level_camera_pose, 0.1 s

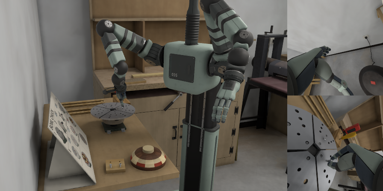R -117 518 1406, 20 98 6, -16 -3 99, 1, tips 13 28 104, 13 47 106, 6 37 57, -8 35 51. L 258 336 806, 1 100 0, 52 0 86, 81, tips 13 31 88, 18 -110 90, 4 -111 90, -11 -111 88. Base. Camera 654, 0 32 95, 100 -1 0
R471630601520598506484497599001t500500500i500500500m500500500r500500500 L565584451501600500552500586081t500500500i500500500m500500500r500500500 B500500500

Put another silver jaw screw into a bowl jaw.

R471630602520598506484497599000t501506498i501493498 Lm500501500
